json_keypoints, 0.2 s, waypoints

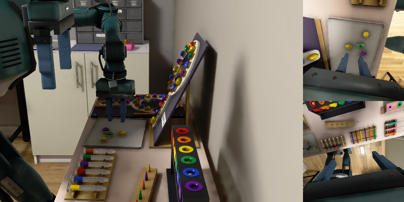R 301 -294 1122, 0 0 -100, 0 -100 0, 110. L 360 123 854, 0 1 -100, -98 20 0, 30. Base. Camera 458 -885 1290, 1 94 -35, 100 -1 1
{"right": {"points": [300.7, -293.9, 1241.7, 300.7, -228.9, 1121.6, 300.7, -358.9, 1121.7]}, "left": {"points": [359.6, 122.0, 974.1, 335.6, 127.7, 854.0, 384.6, 117.6, 854.2]}, "base": [0.0, 0.0, 0.000]}

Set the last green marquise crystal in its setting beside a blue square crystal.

{"right": {"points": [301.0, -293.6, 1242.0, 301.0, -228.6, 1121.9, 301.0, -358.6, 1122.0]}, "left": {"points": [341.6, 101.1, 963.1, 316.4, 102.3, 843.1, 366.2, 98.7, 843.0]}, "base": [-0.3, 0.0, 0.000]}
